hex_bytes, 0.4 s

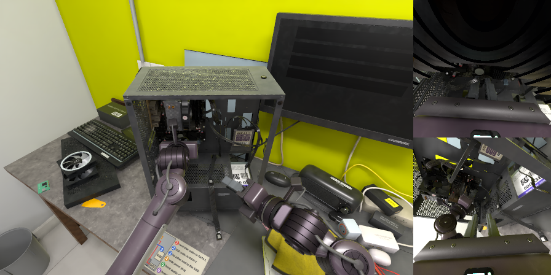R 61 435 355, -60 26 75, 47 88 7, 20. L -84 454 554, -1 45 89, 100 0 1, 12. Base. Head 0 38. Camera 680, 0 61 79, 100 0 0

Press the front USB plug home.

800800800800800800D237FE8027F1800800800C18800800800800800
